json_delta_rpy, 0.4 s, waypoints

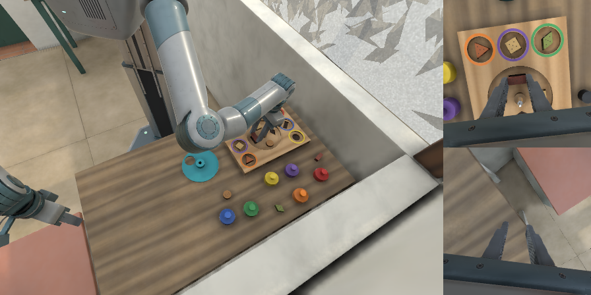R 657 73 99, 0 0 -100, -5 -100 0, 38. L 162 597 56, 12 -13 -98, -73 -68 0, 39. Base. Camera 681 547 804, -49 -9 -87, -23 97 3

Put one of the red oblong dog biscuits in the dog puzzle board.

{"right": {"position": {"x": -0.3, "y": 0.3, "z": 0.2}}, "left": {"position": {"x": 0.3, "y": -0.7, "z": -15.0}, "rotation": {"roll": 0.0, "pitch": 0.1, "yaw": 0.1}, "grip": 0.28}}
